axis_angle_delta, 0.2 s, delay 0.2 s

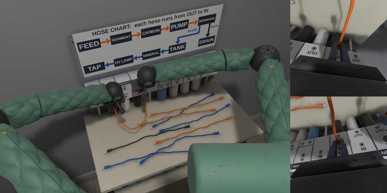R 814 12 990, 49 3 -87, -7 100 -1, 12. L 803 171 929, 43 2 -90, -7 100 0, 12. Camera -41 217 1827, 68 -18 -71, -28 -96 -3

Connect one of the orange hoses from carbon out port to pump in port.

right position: 0.3 -0.2 0.2; rotation: 0.35 -0.89 0.28 1.5; gripper: 0.0
left position: 0.6 0.0 0.1; rotation: -0.04 0.05 1.00 0.1; gripper: 0.0
